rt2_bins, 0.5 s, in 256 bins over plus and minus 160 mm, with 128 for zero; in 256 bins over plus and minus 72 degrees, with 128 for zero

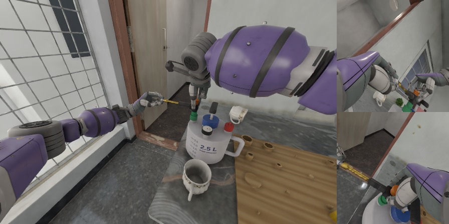R 621 116 219, 0 0 -100, 100 -1 0, 18, tips 15 31 123, 24 64 125, 6 64 124, -10 42 56. L 624 274 206, 5 -99 11, -87 -9 -48, 3, tips 15 -36 124, 23 -57 126, 6 -51 125, -10 -43 56. Base. Head 25 32. Camera 203 38 441, 77 36 -53, 43 -90 0

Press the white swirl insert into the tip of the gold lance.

0 128 128 128 128 128 128 246 128 128 128 128 128 128 128 128 128 128 128 128 128 126 128 128 128 128 255 128 128 128 128 128 128 128 128 128 128 128 128 128 128 128 128 128
